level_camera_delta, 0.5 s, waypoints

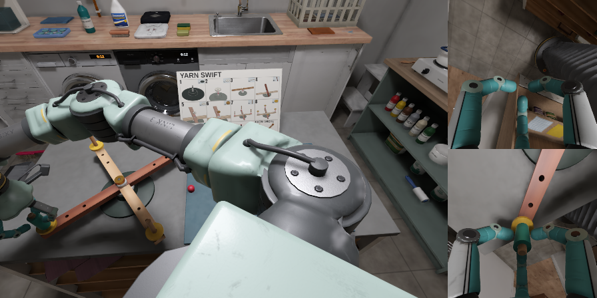R -477 534 242, 0 100 0, 53 0 -85, 32, tips 0 -24 132, 21 11 132, -21 11 132. L -465 341 -182, 0 100 0, 47 0 88, 22, tips 0 19 133, 17 -10 133, -16 -9 133. Base. Head -61 47. Camera 635, 0 73 68, 100 0 0

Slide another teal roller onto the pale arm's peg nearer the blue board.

R505475500500500500501t500500500i500501500m500502501 L500500500500500500501t500501500i500500500m500499500 B500500500
